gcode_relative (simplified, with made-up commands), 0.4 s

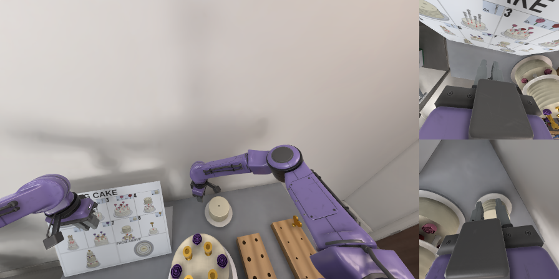R 513 -57 129, 0 0 -100, 88 -48 0, 30. L 402 339 298, 0 0 -100, 0 -100 0, 14. Base. Camera 134 -18 827, 76 -16 -63, -21 -98 0

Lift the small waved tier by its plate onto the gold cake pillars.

T1 G91 G1 X2.7 Y-3.2 Z-11.2 A-0.1 B-0.2 C-1.6 S29.8
